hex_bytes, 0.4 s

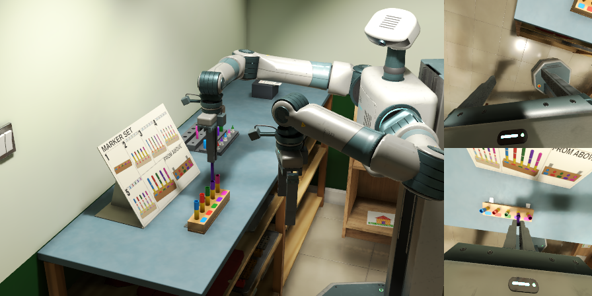R -35 843 1706, 0 100 0, 35 0 94, 8. L 159 754 1254, 0 100 0, -4 0 100, 128. Base. Camera 1836, 0 43 90, 100 0 0

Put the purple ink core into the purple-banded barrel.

80680C86B800800800FF1800800800800800800000800800800
